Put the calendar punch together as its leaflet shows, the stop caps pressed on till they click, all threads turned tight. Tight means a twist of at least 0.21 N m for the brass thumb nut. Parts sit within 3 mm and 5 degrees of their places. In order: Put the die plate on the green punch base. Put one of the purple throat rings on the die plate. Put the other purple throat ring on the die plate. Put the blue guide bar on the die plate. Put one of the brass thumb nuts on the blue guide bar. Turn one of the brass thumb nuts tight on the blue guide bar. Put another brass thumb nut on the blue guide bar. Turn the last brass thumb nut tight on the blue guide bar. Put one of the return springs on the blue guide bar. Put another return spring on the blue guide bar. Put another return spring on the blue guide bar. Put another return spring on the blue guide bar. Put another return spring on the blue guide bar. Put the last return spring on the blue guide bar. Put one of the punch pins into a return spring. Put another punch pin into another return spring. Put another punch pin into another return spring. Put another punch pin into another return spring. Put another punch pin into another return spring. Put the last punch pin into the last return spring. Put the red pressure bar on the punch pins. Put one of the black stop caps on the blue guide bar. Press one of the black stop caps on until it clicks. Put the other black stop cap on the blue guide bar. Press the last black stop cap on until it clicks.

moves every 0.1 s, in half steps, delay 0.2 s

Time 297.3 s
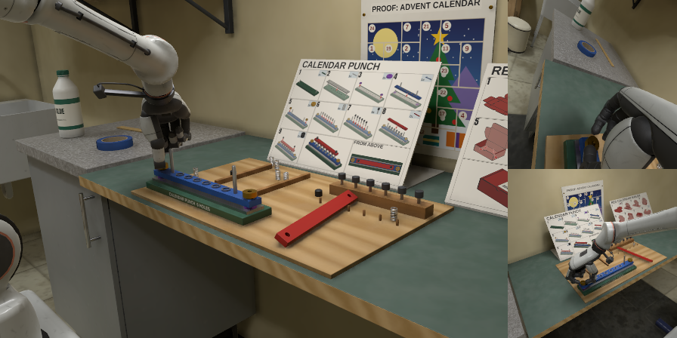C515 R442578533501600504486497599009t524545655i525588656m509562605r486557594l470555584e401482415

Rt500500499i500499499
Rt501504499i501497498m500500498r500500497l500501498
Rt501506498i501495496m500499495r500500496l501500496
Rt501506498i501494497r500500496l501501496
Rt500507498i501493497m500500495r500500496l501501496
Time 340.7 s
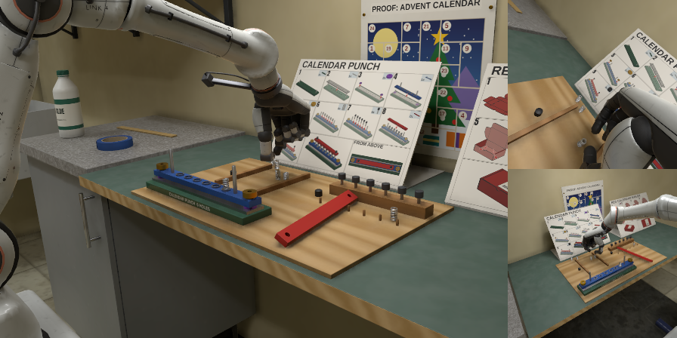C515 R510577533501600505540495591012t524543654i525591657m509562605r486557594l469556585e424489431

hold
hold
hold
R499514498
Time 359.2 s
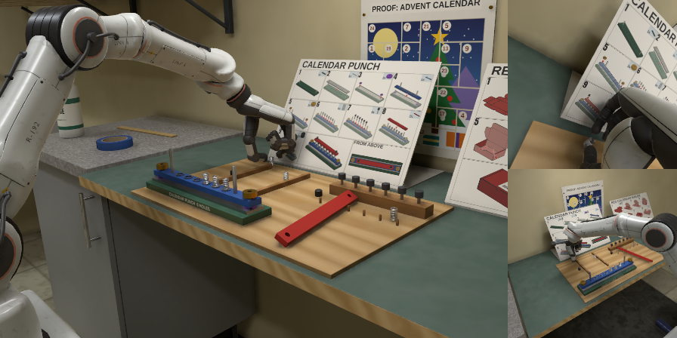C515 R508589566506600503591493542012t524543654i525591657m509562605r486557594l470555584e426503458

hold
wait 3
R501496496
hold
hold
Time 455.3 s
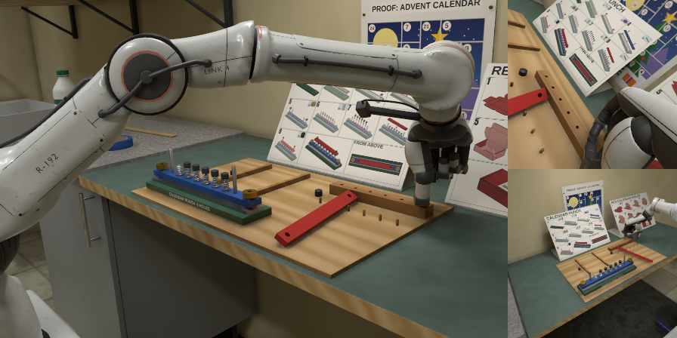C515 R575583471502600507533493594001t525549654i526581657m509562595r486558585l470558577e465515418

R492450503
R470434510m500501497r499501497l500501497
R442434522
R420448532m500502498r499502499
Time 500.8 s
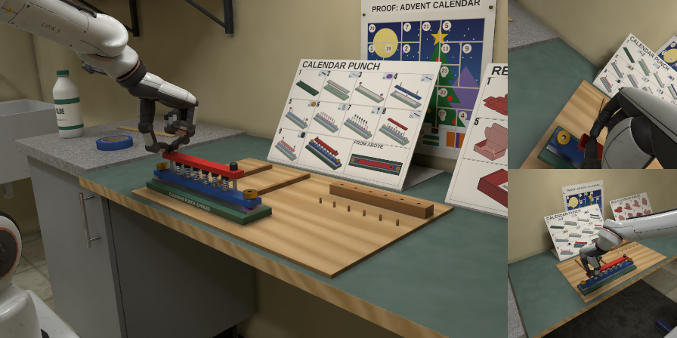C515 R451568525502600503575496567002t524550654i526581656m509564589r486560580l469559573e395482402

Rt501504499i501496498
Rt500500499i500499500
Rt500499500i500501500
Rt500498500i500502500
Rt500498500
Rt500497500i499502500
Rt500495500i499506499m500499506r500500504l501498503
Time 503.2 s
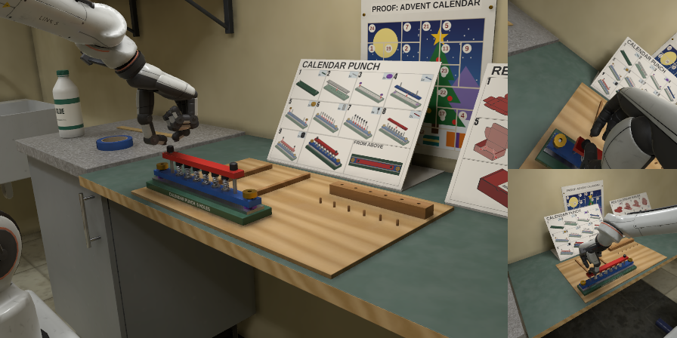C515 R451563525502600503575496567002t524549655i525583657m509562605r486557594l469556584e394482400

Rt500504500i501495500
Rt500504500i501494500
Rt500504500
Rt500504499
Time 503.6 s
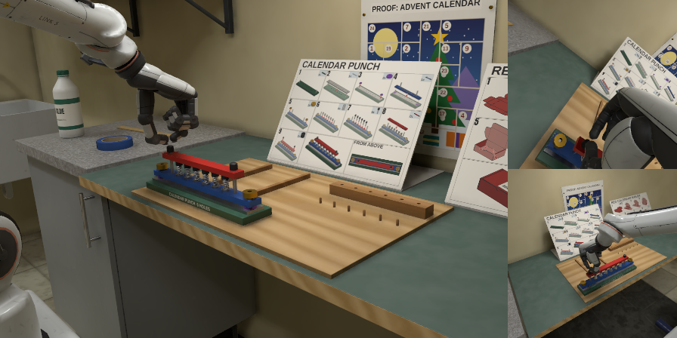C515 R451563525502600503575496567000t524553655i526578657m509562605r486557594l469556584e394482400

Rt500505499
Rt500502498i500496498r500500499
Rt502508496i502490495m500500497r500500497l501500498
Rt501504497i501494496m500500495r500500496l501501496
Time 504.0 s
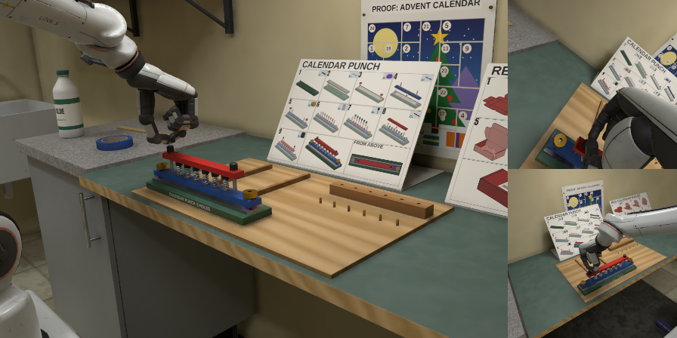C515 R451563525502600503575496567000t524557655i527575658m509562605r486557594l469556584e394482400

R502502499t500501500i500498499r500500496
R502504499500502500500i500499499m500500495r499500496l501501496
R501508497t500501499m500500496r499500496l500501497
R501508497m500500496r500501497
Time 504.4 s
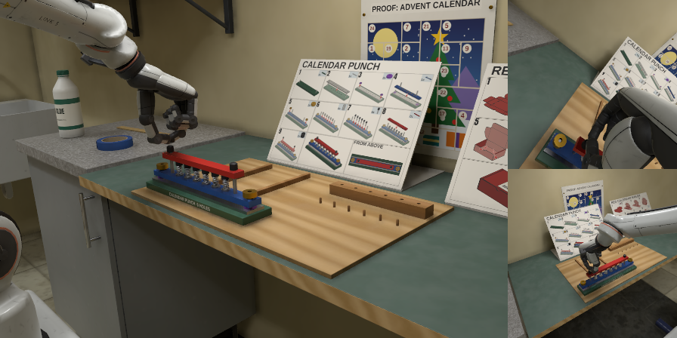C515 R451563525503600503575496566000t524556654i527574657m509562600r486557590l470557580e394482401

R501508497i500499499m500500498r500502498l500500499
R499510498
R499516498m500500501
R501520497
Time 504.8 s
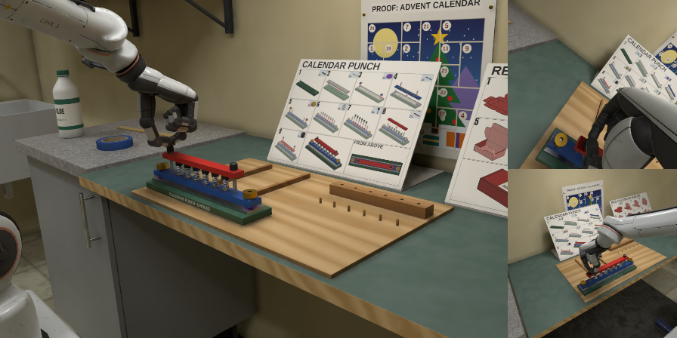C515 R451565525503600503575496566000t524556654i527573656m509562596r486558586l469558578e394482401

R501524497t502508497i502493497l501499501
R501528496t503516493i503486492m500500499r500500499l501500499
R501528496t503520491i503482490m500501496r500501497l501501497
R499528496m500500496r500501496
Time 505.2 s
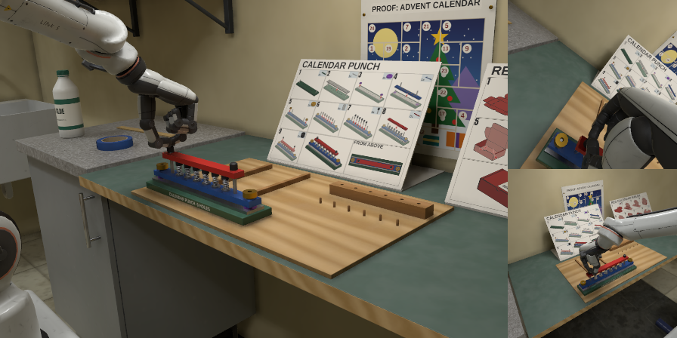C515 R451566525503600504575495566000t524557652i528573654m509562597r486559586l470557578e394482401

R501528497m500500496r500501496l500501497
Rm500501496r499501497l500501498
Rl500501498
R501520497t503516493i502486493m500501500l500500499
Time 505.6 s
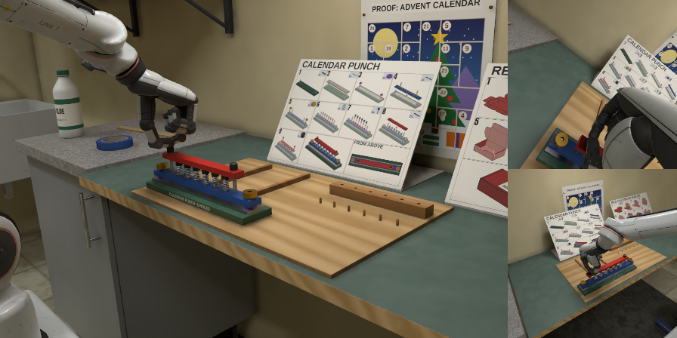C515 R451566525503600505575495566000t524557652i528572653m509563592r486560582l469558574e394482401

R501504497t502502499i500502499m500499507r500499505l501499502
R499482498t500486503i497519503m499499508r500498506l501497508
R499454498500500500500t499479504i497520502m499498512r500498511l501497510
R499430498t499480504i496520502m500497507
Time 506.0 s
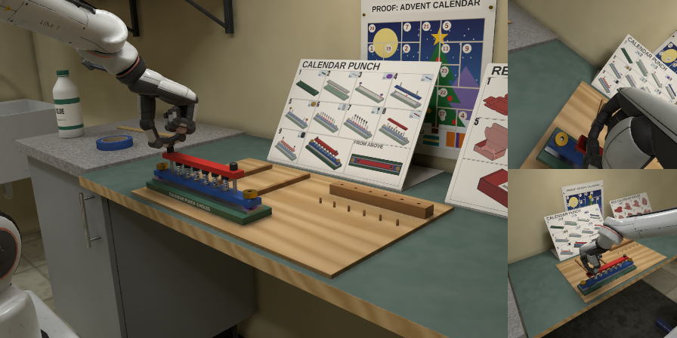C515 R451566524502600503575496566000t524557652i528574654m509563594r486559583l469558574e394482401

R499424496502500499500i498510501m500499505r500499506l501499504
R493428492t500497499m500501503
R484436484
R478452480l500500501
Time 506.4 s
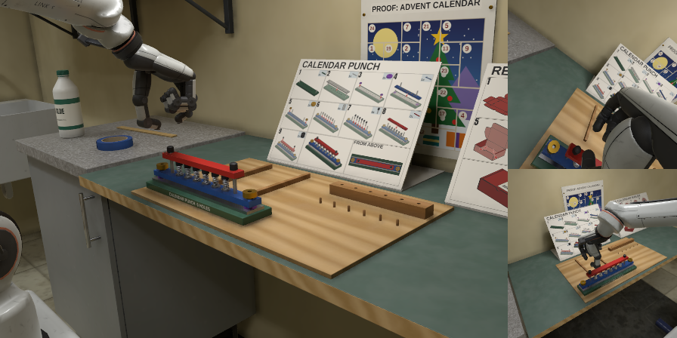C515 R450551524503600505575495566021t524536656i524597656m509561603r486557593l470555584e394482399

R478470478
R483488482
R492496490
hold
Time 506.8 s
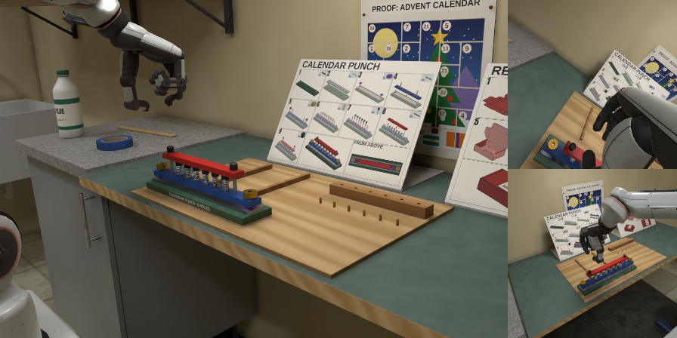C515 R445542520503600505575495566022t523536655i524597657m509562605r486557594l470555585e392483392

hold
hold
hold
hold
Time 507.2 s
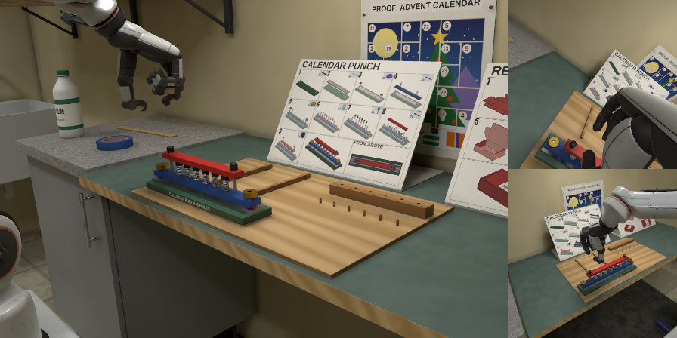C515 R445542519503600504575495566022t523536655i524597657m509562605r486557594l470555585e392483392

hold
hold
hold
hold
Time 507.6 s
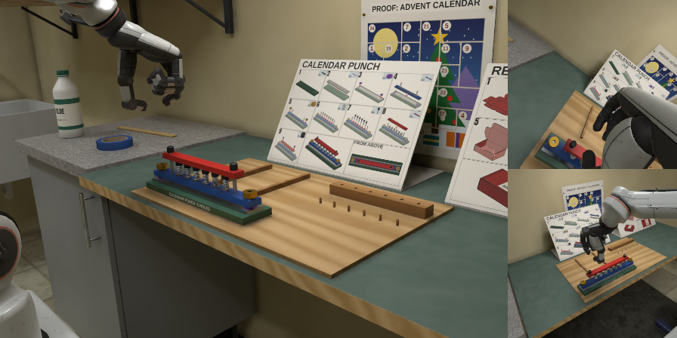C515 R445542519503600504575495566022t523536655i524597657m509562605r486557594l470555585e392483392

hold
hold
hold
hold
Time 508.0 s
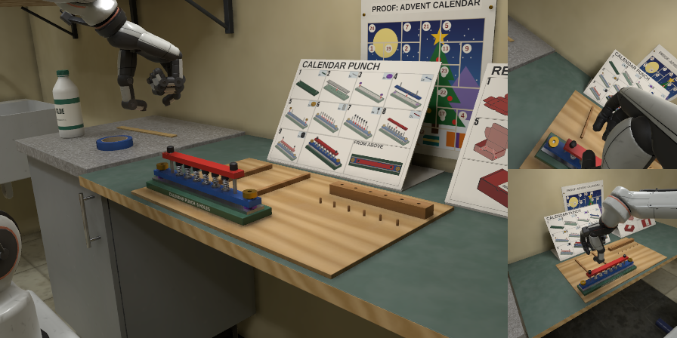C515 R445542519503600504575495566022t523536655i524597657m509562605r486557594l470555585e392483392

done
